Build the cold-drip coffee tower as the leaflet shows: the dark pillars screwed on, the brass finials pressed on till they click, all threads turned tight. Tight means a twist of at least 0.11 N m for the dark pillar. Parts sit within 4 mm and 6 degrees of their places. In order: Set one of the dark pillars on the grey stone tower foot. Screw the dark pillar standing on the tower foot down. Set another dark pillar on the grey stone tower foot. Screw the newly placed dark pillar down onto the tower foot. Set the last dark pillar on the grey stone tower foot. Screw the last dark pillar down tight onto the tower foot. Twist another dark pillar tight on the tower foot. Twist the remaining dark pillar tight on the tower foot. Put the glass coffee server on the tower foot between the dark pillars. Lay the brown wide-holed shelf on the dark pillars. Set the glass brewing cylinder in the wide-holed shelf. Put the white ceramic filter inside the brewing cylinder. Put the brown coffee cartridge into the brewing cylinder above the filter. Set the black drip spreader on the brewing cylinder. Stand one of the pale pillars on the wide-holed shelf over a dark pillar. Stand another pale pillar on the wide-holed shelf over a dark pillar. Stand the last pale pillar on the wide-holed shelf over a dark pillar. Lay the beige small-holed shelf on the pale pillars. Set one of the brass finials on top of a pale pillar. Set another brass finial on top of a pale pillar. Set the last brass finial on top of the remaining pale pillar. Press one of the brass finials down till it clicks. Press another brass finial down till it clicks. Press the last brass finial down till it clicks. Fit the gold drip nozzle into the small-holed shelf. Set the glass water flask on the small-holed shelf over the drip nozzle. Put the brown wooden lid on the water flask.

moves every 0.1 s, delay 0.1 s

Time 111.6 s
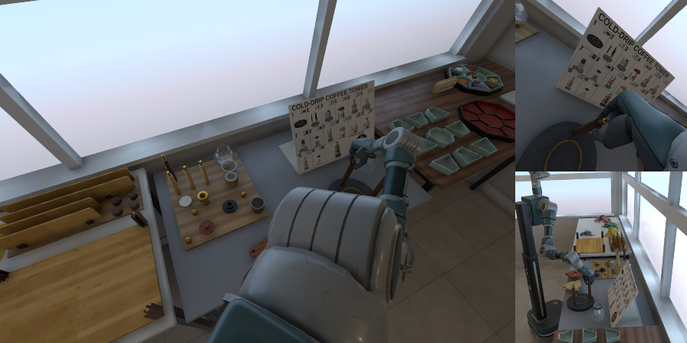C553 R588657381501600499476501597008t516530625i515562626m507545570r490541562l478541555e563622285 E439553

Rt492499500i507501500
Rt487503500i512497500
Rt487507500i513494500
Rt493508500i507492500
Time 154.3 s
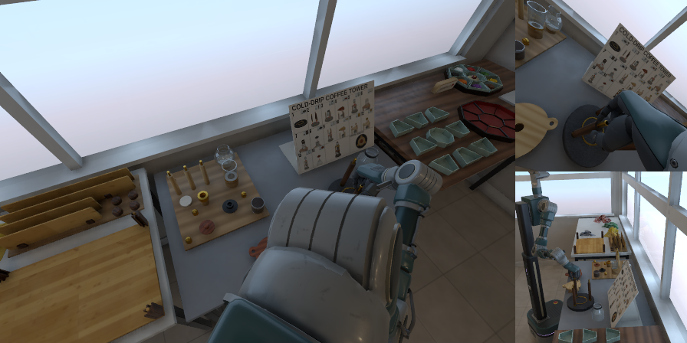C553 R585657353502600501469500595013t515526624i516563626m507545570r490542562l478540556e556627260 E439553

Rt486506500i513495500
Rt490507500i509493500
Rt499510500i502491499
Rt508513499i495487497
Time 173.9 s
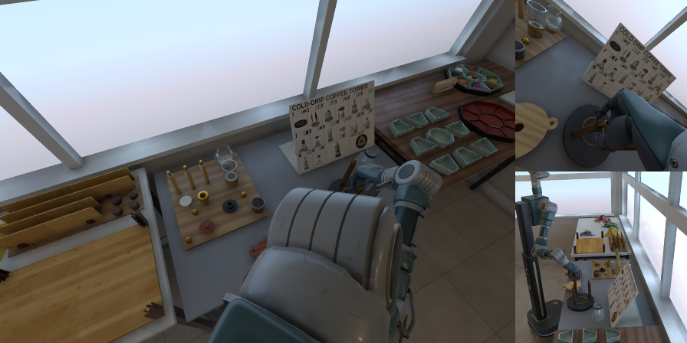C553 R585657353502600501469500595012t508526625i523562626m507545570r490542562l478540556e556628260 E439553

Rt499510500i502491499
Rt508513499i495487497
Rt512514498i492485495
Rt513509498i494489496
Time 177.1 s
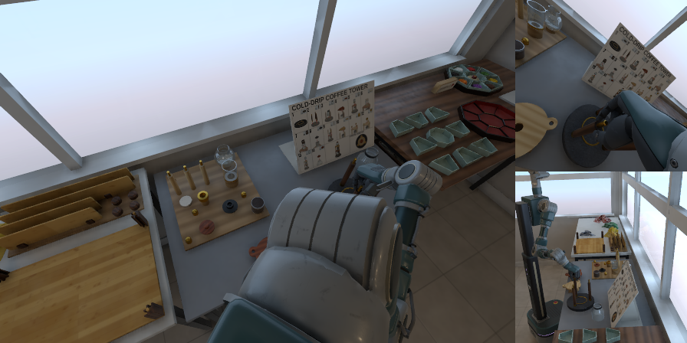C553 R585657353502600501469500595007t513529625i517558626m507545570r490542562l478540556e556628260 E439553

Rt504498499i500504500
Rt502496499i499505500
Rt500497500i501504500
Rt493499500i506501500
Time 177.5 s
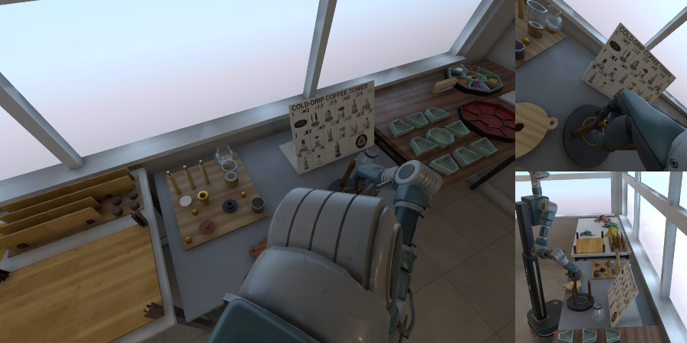C553 R585657353502600501469500595012t516526624i515562626m507545570r490542562l478540556e556628260 E439553

Rt487503500i511497500
Rt486506500i513494500
Rt492508500i508493500
Rt501510500i500490499
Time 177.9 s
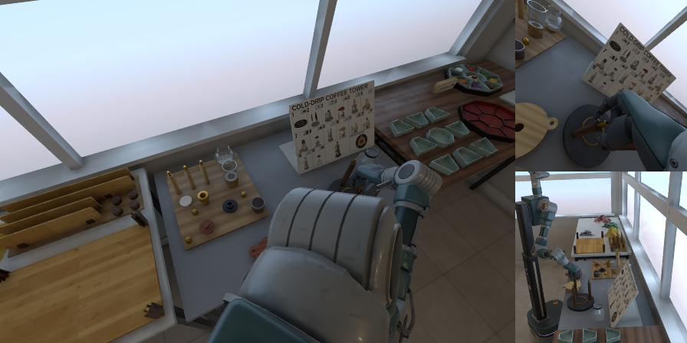C553 R585657353502600501469500595008t503529624i528560626m507545570r490542562l478540556e556628260 E439553

Rt509514499i494486496
Rt511514498i492485495
Rt513509499i494490496
Rt513509498
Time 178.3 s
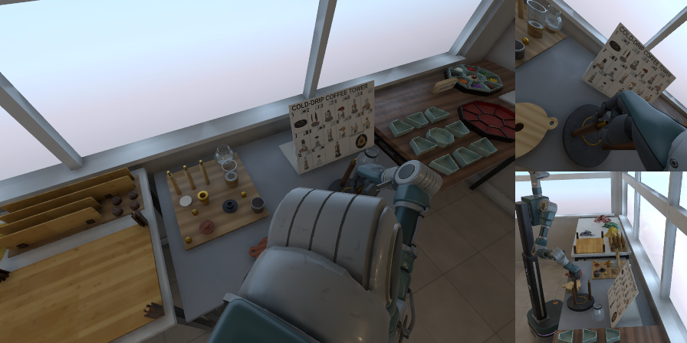C553 R585657353502600501469500595000t504535625i526554626m507545570r490542562l478540556e556628260 E439553

Rt513510497i495489495
Rt512512496i495489494
Rt512513496i495488494
Rt512515495i496487494
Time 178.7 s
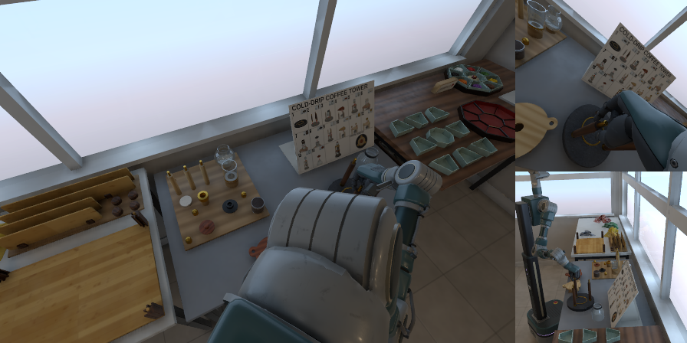C553 R585657353502600501469500595005t508531625i522557626m507545570r490542562l478540556e556627260 E439553

hold
hold
Rt508517495i500485495
Rt504499499i498502500
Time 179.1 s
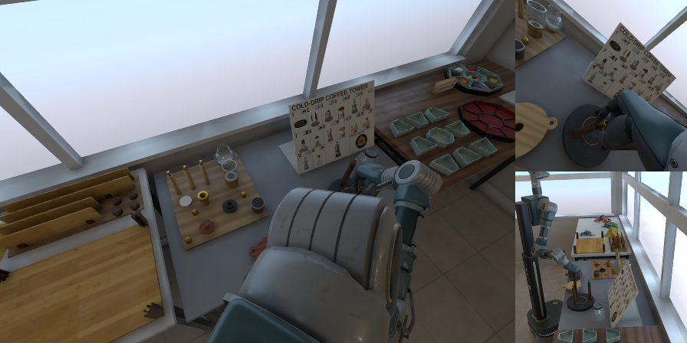C553 R585657353502600501469500595007t513529625i518558626m507545570r490542562l478540556e556628260 E439553

Rt504496499i498505500
Rt502496500i499505500
Rt496498500i504503500
Rt489501500i510499500
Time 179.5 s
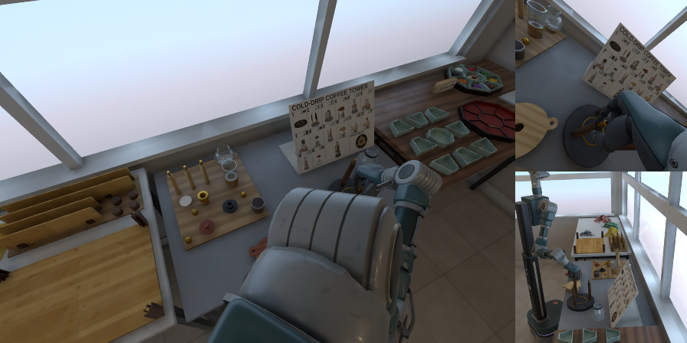C553 R585657353502600501469500595013t517526624i515563626m507545570r490542562l478540556e556628260 E439553

Rt486505500i513495500
Rt489508500i510493500
Rt497509500i503492499
Rt506513499i496488497
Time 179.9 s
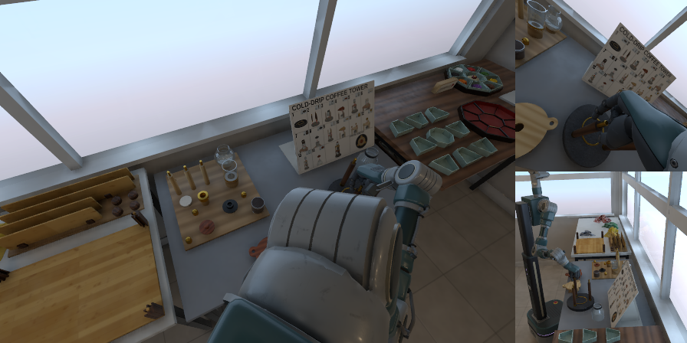C553 R585657353502600501469500595006t502531625i529558626m507545570r490542562l478540556e556628260 E439553

Rt511514498i492485495
Rt513510499i494489496
Rt512510498
Rt513510497i495489495
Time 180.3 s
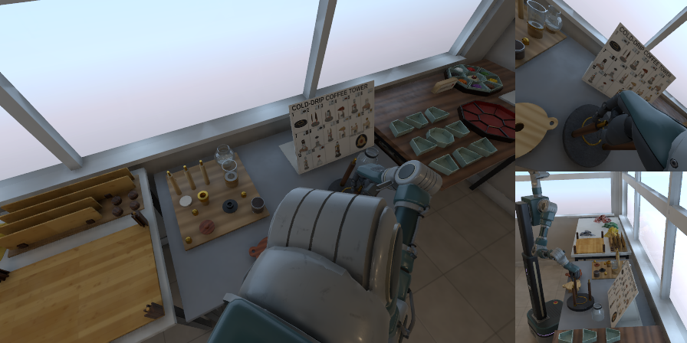C553 R585657353502600501469500595001t505534625i526554626m507545570r490542562l478540556e556628261 E439553

Ri494489494
Rt513513496
Rt512514495i495488494
hold
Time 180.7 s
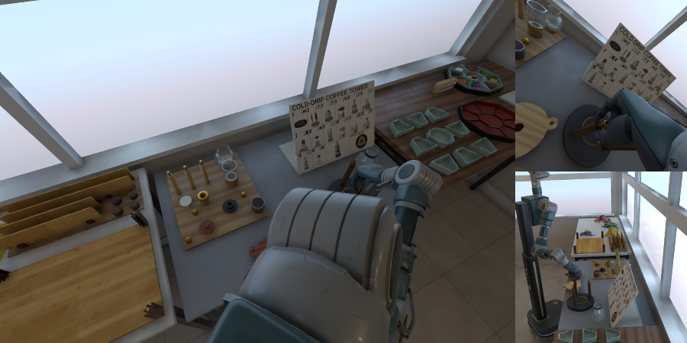C553 R585657353502600501469500595005t510531625i522557626m507545570r490542562l478540556e556628260 E439553

Ri497486495
Rt508517495
Rt503500499i497501500
Rt502497500i499504500
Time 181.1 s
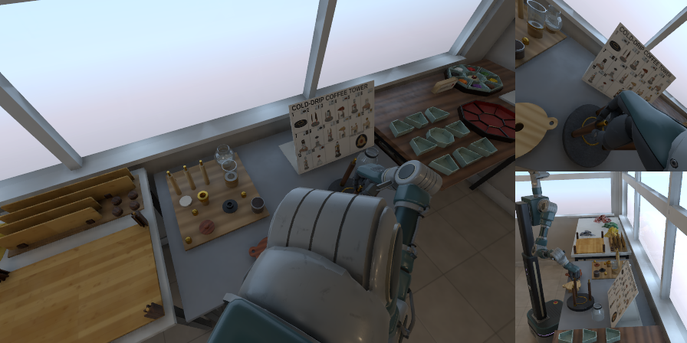C553 R585657353502600501469500595008t515529625i516559626m507545570r490542562l478540556e556628260 E439553

Rt501496500i499505500
Rt498497500i502504500
Rt492500500i507501500
Rt487504500i512497500
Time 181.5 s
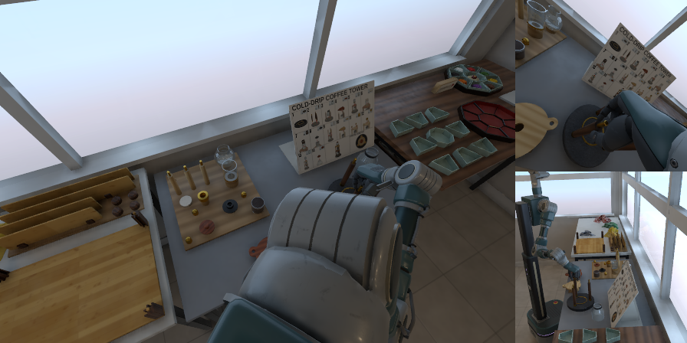C553 R585657353502600501469500595014t515525625i516563626m507545570r490542562l478540556e556628260 E439553

Rt486507500i512494500
Rt493508499i506493499
Rt503511499i499489498
Rt510514498i493485496
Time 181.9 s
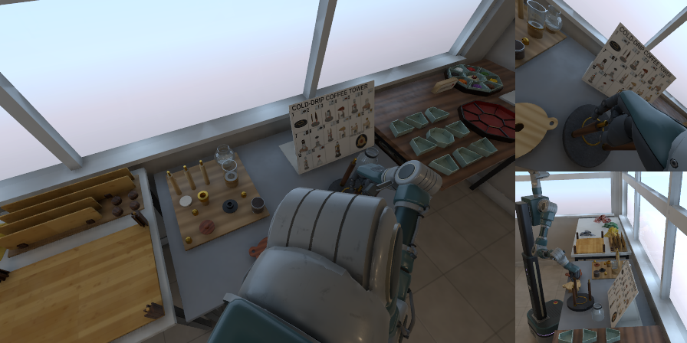C553 R585657353502600501469500595004t502532624i529557626m507545570r490542562l478540556e556628260 E439553

Rt512514498i493485495
Rt513509499i495489496
Rt513510498i495490495
Rt513510497i494490495
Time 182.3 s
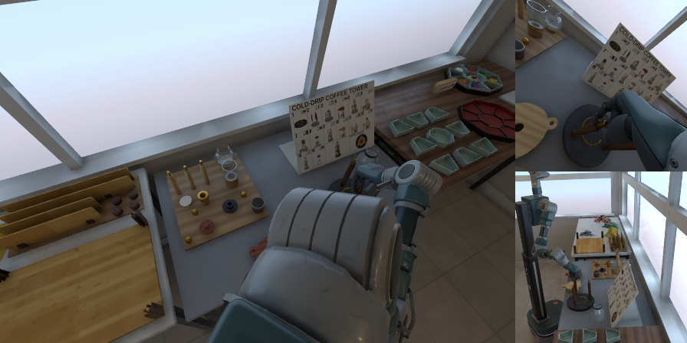C553 R585657353502600501469500595001t505534625i526554626m507545570r490542562l478540556e556627260 E439553

Rt513511496i494489494
Rt513513495i495488494
Rt513515495i496487494
hold
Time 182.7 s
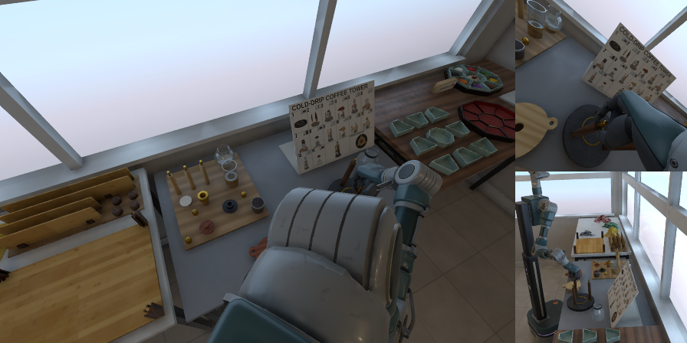C553 R585657353502600501469500595005t509531624i521557626m507545570r490542562l478540556e556627260 E439553

hold
R498500499t509517495i500485495
Rt504498499i498503500
Rt503496500i498505500
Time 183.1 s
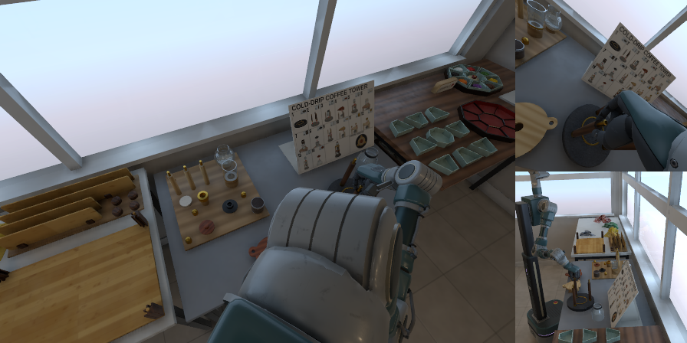C553 R585657353502600501469500595007t515530625i517559626m507545570r490542562l478540556e555628260 E439553

Rt500496500
Rt494498500i504502500
Rt488502500i510499500
Rt486506500i513495500
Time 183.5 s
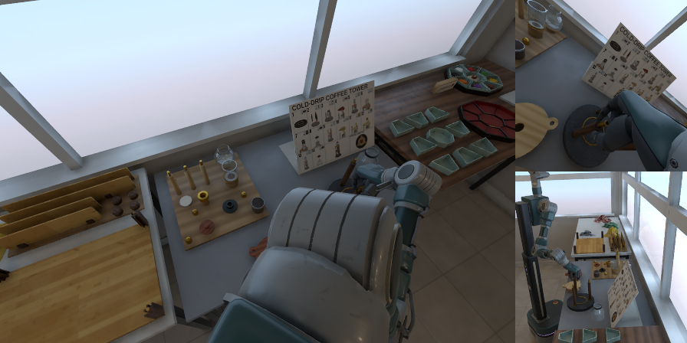C553 R585657353502600501469500595013t513526625i518563626m507545570r490542562l478540556e556628260 E439553

Rt491507500i510493500
Rt499510499i502491498
Rt508513498i495487496
Rt511515498i492485495
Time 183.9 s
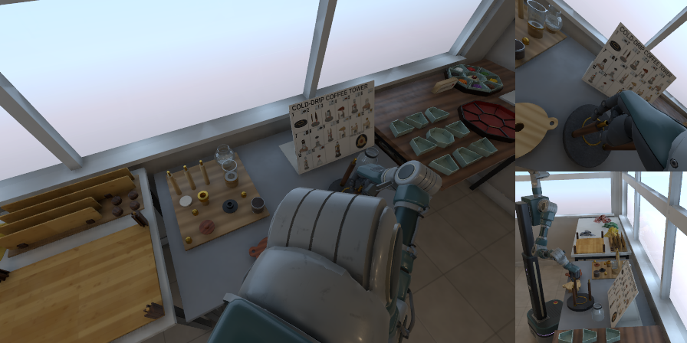C553 R585658353502600501469500595001t503534624i528555625m507545570r490542562l478540556e556628260 E439553

Rt513509499i494489497
Ri495490496
Rt513510497i495490495
Rt513512496
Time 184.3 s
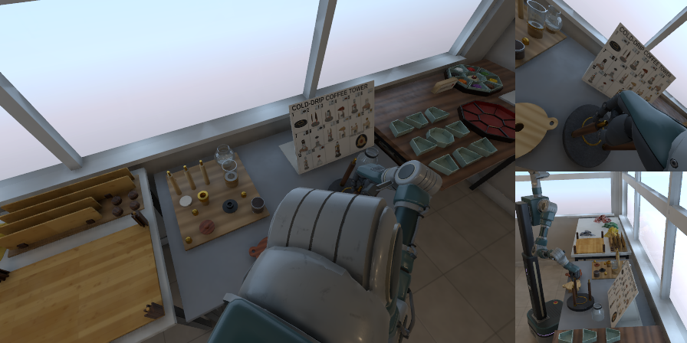C553 R585657353502600501469500595002t506533625i525554626m507545570r490542562l478540556e556628260 E439553

Ri495489495
Rt512514495i495488494
Rt512515495
hold
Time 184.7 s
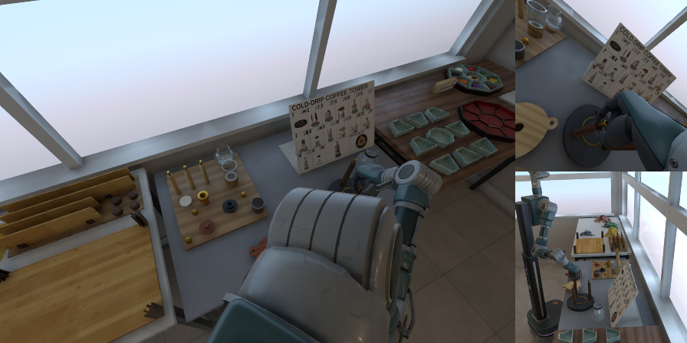C553 R585657353502600501469500595006t510530625i520557626m507545570r490542562l478540556e556628260 E439553

Ri500485495
Rt504500499i498502500
Rt503497499i498505500
Rt501496500
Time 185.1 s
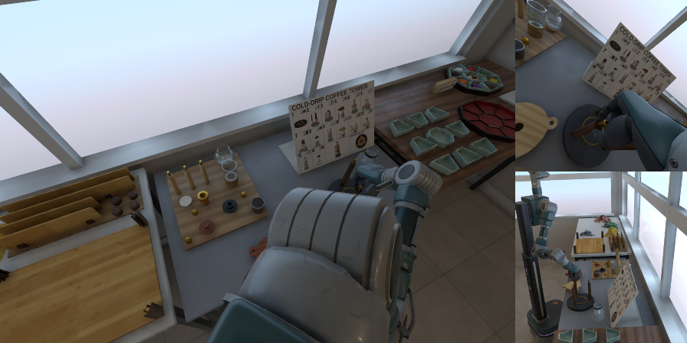C553 R585658353502600501469500595009t515528624i516560626m507545570r490542562l478540556e555628260 E439553

Rt497497500i503503500
Rt490500500i508500500
Rt486504500i512496500
Rt487507500i511494500
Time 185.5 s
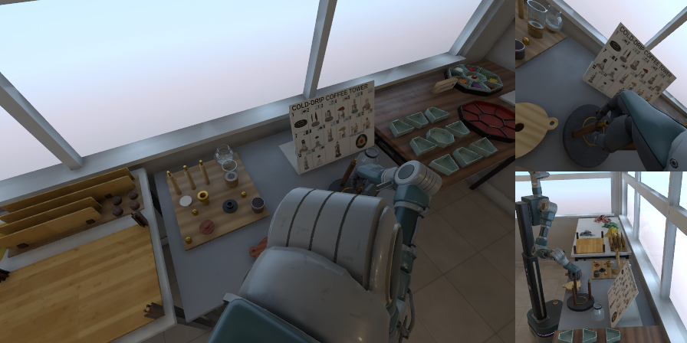C553 R585657353502600501469500595013t510526624i521563626m507545570r490542562l478540556e556628260 E439553

Rt495509500i505492499
Rt505512499i498489498
Rt511515498i493485496
Rt514510499
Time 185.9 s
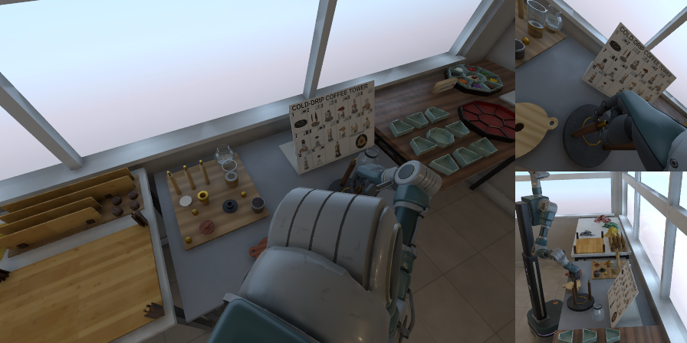C553 R585657353502600501469500595000t504535624i527553625m507545570r490542562l478540556e556628260 E439553

Ri494490496
Rt513510498
Rt512511497i494489495
Rt512512496i495488494
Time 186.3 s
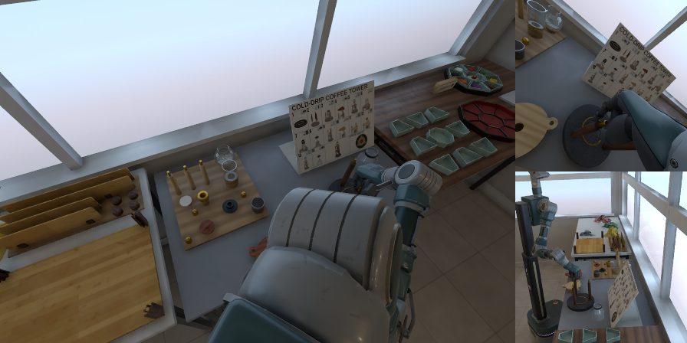C553 R585657353502600501469500595003t506532625i524555626m507545570r490542562l478540556e556628260 E439553

Rt512514495
Rt512515495i497487494
Ri497486494
Rt511517495
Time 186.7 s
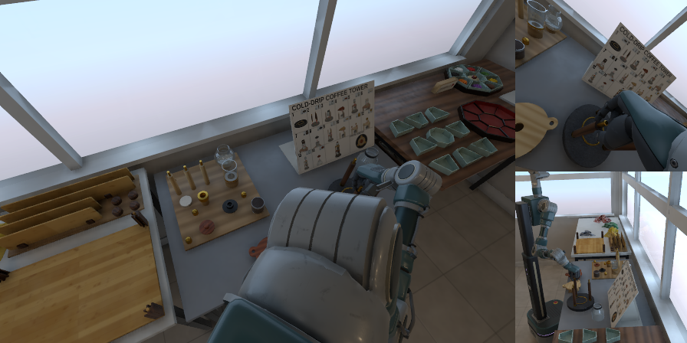C553 R585657353502600501469500595007t512530625i518558626m507545570r490542562l478540556e556628260 E439553

Rt505500499i497501500
Rt503498499i499504500
Rt502496499i499505500
Rt499497500i501504500
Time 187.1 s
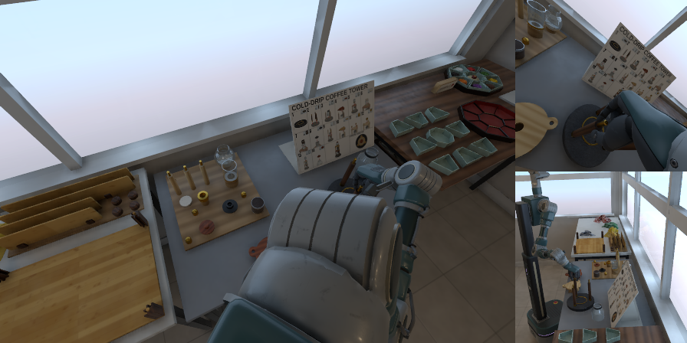C553 R585657353502600501469500595011t516527624i515561626m507545570r490542562l478540556e555628260 E439553

Rt493499500i506501500
Rt488503500i512497500
Rt487507500i513494500
Rt492508500i508493499
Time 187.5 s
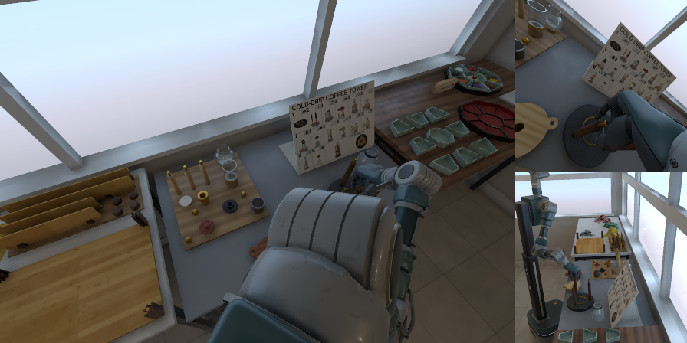C553 R585658353502600501469500595012t507527624i524562626m507545570r490542562l478540556e556628260 E439553

Rt501510499i500490498
Rt509513498i494486496
Rt511514498i492485495
Rt513509499i494490496
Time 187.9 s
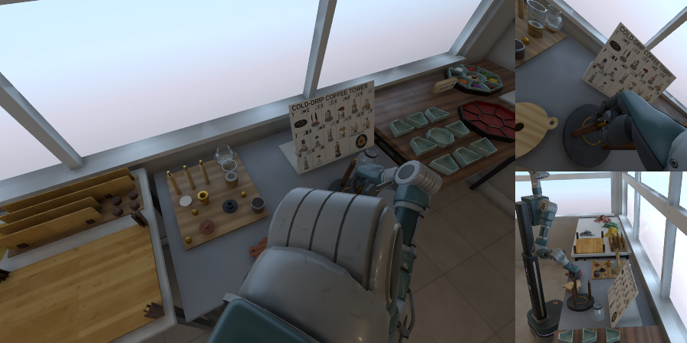C553 R585658353502600501469500595000t504535624i527553625m507545570r490542562l478540556e555628260 E439553

hold
Rt513510497i495490495
Rt512511497i495489495
Rt512513496i495489495
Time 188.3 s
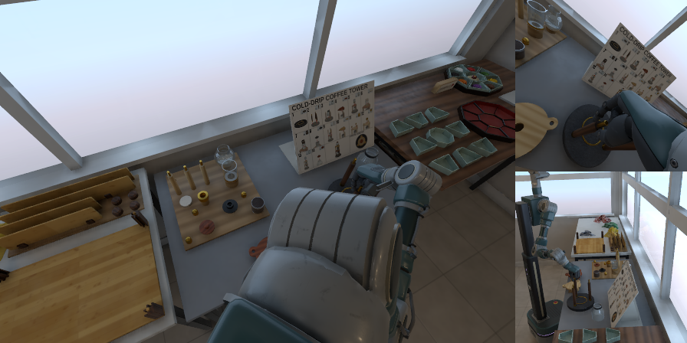C553 R585657353502600501469500595003t507532625i524555626m507545570r490542562l478540556e556628260 E439553

Rt511514495i495488494
Rt511516494i496487494
hold
Rt508517495i500485495
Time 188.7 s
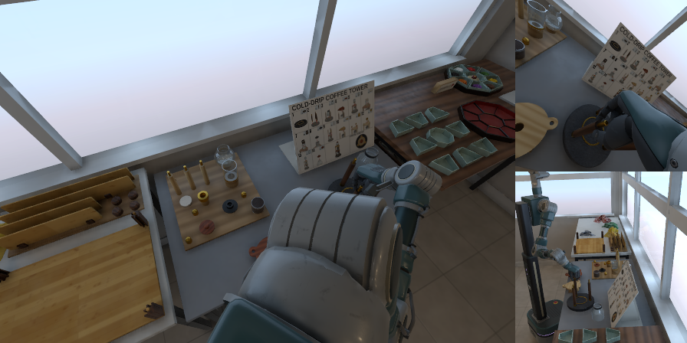C553 R585658353502600501469500595007t513530625i517558626m507545570r490542562l478540556e556628260 E439553

Rt503499500i499502500
Rt502496500i499505500
Rt501496500i499505500
Rt496498500i504503500
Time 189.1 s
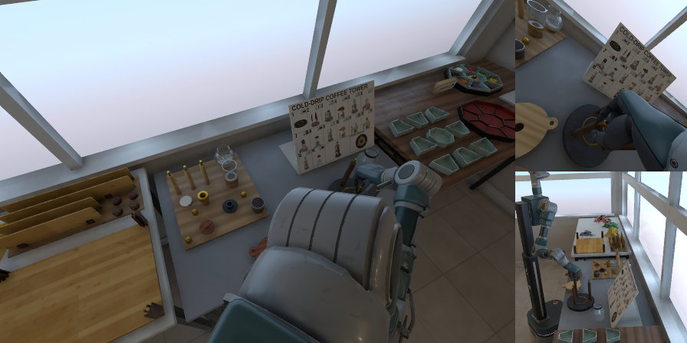C553 R585657353502600501469500595011t516527625i516561626m507545570r490542562l478540556e556628260 E439553

Rt489501500i509499500
Rt486505500i513495500
Rt489507500i510493500
Rt497509499i503492499
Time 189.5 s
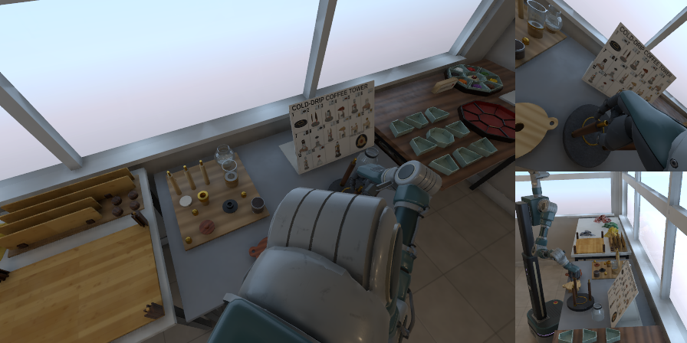C553 R585657353502600501469500595010t505528625i526560626m507545570r490542562l478540556e556628260 E439553

Rt506513499i496488497
Rt511515497i493485495
Rt513510499i494489496
hold
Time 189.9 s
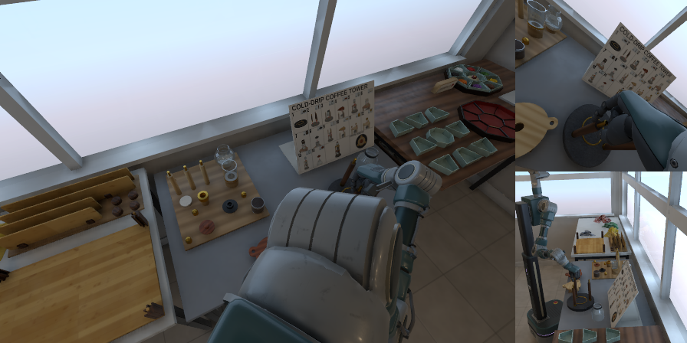C553 R585657353502600501469500595000t504535625i527554625m507545570r490542562l478540556e556628260 E439553

Rt512510498
Rt513511497i495489495
Rt514512496i495489494
Ri494488494
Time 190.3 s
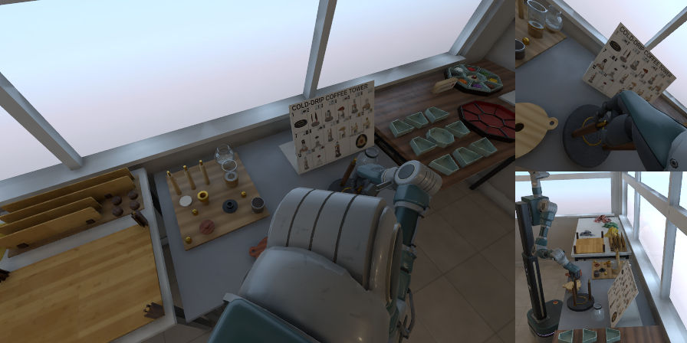C553 R585657353502600501469500595002t505533624i524555626m507545570r490542562l478540556e556628260 E439553

Rt514514495
Rt515515495i497487495
hold
Rt510514496i501487495
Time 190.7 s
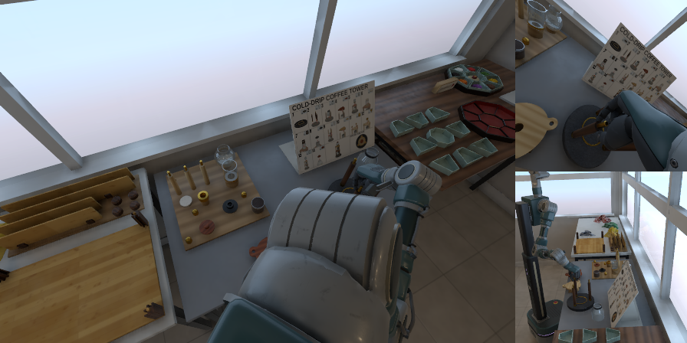C553 R585658353502600501469500595005t508531624i517557626m507545570r490542562l478540556e555627260 E439553

Rt509506499i500495498
Rt509497500i498504500
Rt509494500i498506500
hold
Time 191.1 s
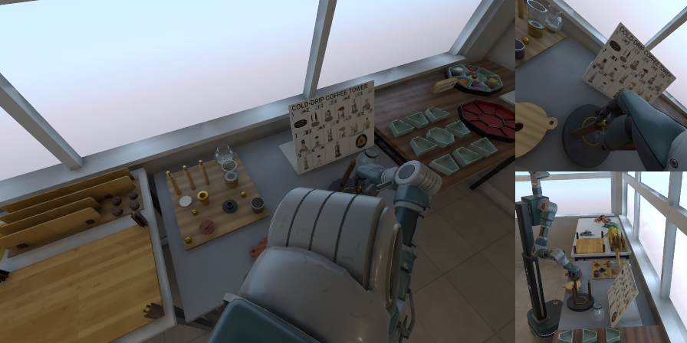C553 R585657353502600501469500595009t513528624i516560626m507545570r490542562l478540556e555628260 E439553

Rt501498500
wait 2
Rm500500501
Rt499502500i500503500m500498504r500498503l500500501
Rl500500502
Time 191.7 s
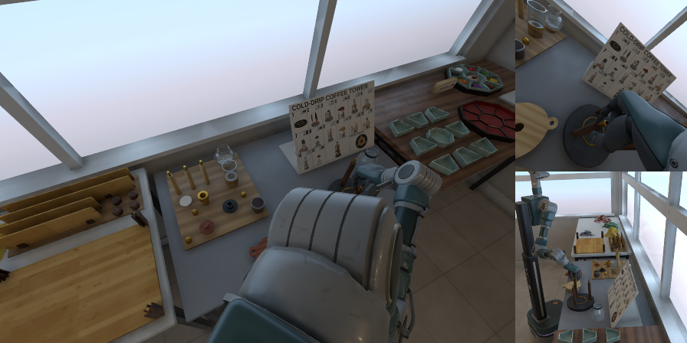C553 R585657353502600501469500595014t516525624i515563626m507545570r490542562l478540556e556628260 E439553

Rt499500500i500504500r500498504
Rt500498500i500504500r500500502
Rr500500501l500499501
Rt500498500l501499502
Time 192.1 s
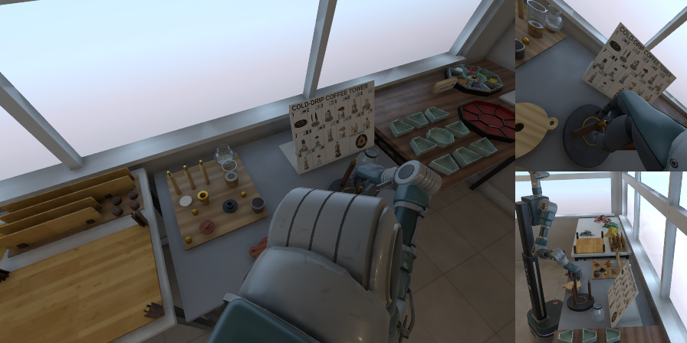C553 R585657353502600501469500595015t515525624i515568626m507543574r490540566l478540558e556628260 E439553

hold
R499494499
R499487500
R499478500
R499473500
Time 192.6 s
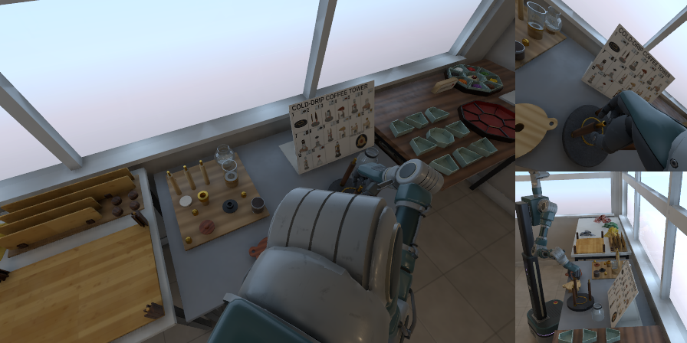C553 R585655353502600501469500595017t515524624i515569626m507543574r490540566l479539560e556627260 E439553

R499475499
R499481499
R499490500
R499496500
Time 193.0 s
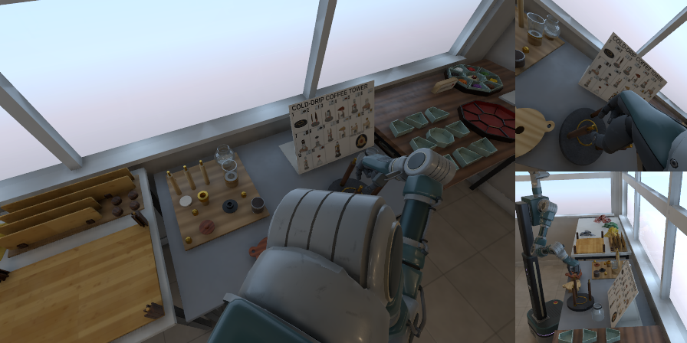C553 R585645353502600501469500595017t515524624i515569626m507543574r490540566l479539560e560625261 E439553

hold
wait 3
Ri500502500m499500501
Rt500493502i501510502m499501510
Rt500480502i502521502m498508530
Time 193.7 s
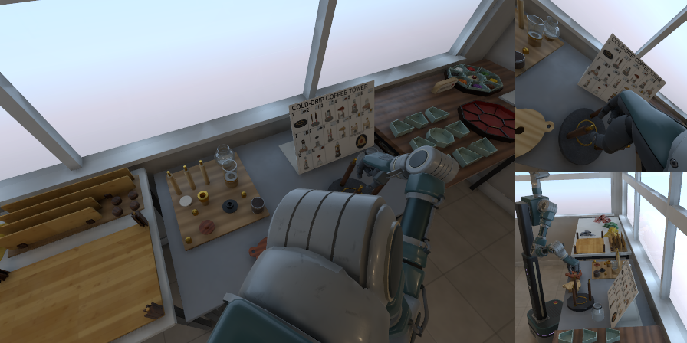C553 R585645353502600501469500595018t515524624i515570626m506543574r490540566l479539560e560625261 E439553

Rt500470500i504527500m498535547
Rt500471497i506525497m500557540
Ri506517497m501552522
Rm502533504
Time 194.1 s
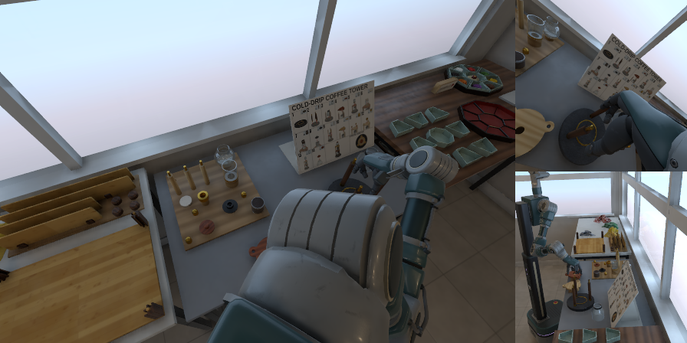C553 R585645353502600501469500595073t515497625i519597627m504573621r490540566l479539560e560625261 E439553

Ri502503499m501513499
Rm501505499
hold
hold
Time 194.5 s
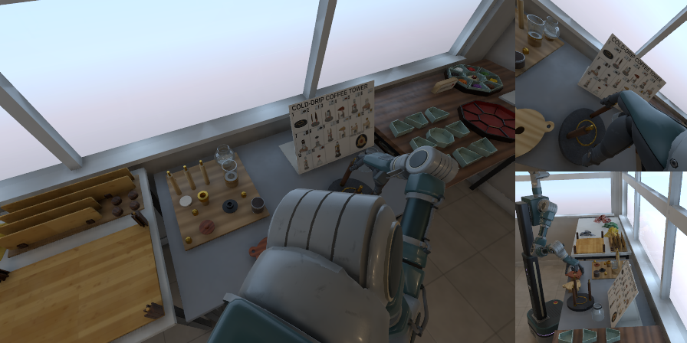C553 R585645353502600501469500595096t515488623i523603625m506606625r490540566l479539560e560625261 E439553

R499497499500494500500t500510501i500497500m500495500
R499495499500487500500t500515501i500491500m500490500
R499495499500484500500t500516501i501490500m500488500e513493508
R499497498500484500500t500514500m500488500e511493508
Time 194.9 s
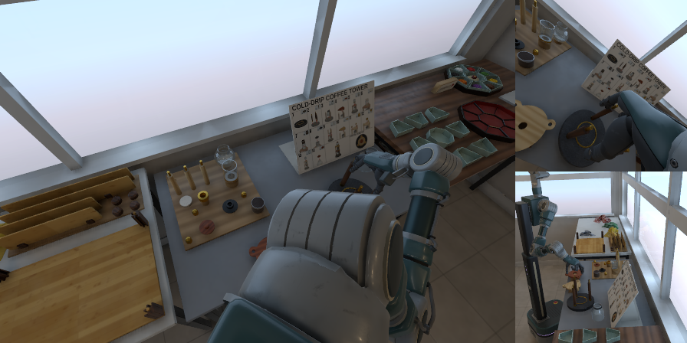C553 R585643353502600501458500591083t515499624i523596627m506599625r490540566l479539560e563623262 E439553

R499500498500484500500t500514500i500493499m500488500
R499502498500485500500t500514500i500489500m500488500
R499502499500491500500t500514500i500489500m500488500
Rt500511500i500488500m500488500
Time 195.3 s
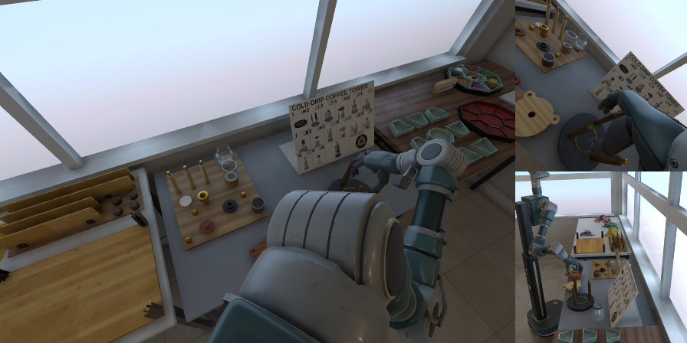C553 R585644352502600501439500579054t515516624i524585626m506584625r490540566l479539560e567621264 E439553

Ri500488500m500488500
Rt500501500i500489500m500493500
Rt500501500i500494500m500495500
Ri500499500m500499500
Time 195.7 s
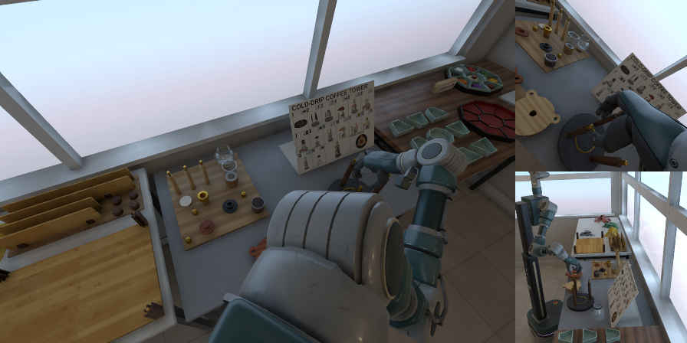C553 R585644352501600501438500579033t515524624i524571626m506572625r490540566l479539560e568620265 E439553

Rt500498500i500499500
Rt500501500i500498500m500499500
Rt500506499i500495499m500496499r500500499l500500499
Rt500501500i500499500m500499500r499500500
Rm500499500l500499500
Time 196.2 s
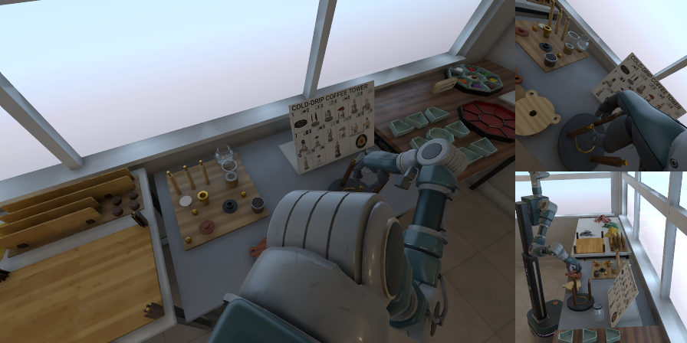C553 R585644352501600501439500579027t515526624i524567625m506569625r490540566l479539559e568620264 E439553

Rt500498500r500500501
Rt500499500
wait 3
R498507499
R498515499
R498524499
